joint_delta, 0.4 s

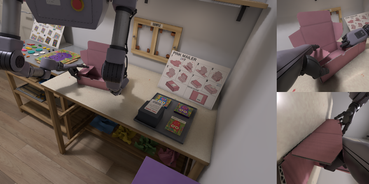R joints -36 -4 82 -66 33 -24, 284 -144 34, 85 -13 -52, 18 98 3, 0, tips 11 39 123, 21 50 125, 5 51 125, -12 43 56, -28 40 51. L joints -33 4 90 -95 44 98, 244 81 59, 6 -51 -86, -82 46 -33, 94, tips 20 -35 125, 30 -139 102, 5 -147 108, -11 -40 67, -27 -37 59. Torso joints 692. Base. Camera -766 -271 676, 82 -6 -56, 1 -99 12

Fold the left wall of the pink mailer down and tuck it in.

R502501494498498503500t509535482i498478489m500488494r500500500l500500500 L502498496499503500481t503480496i500500500m500499500r500500500l500500500 B500500500
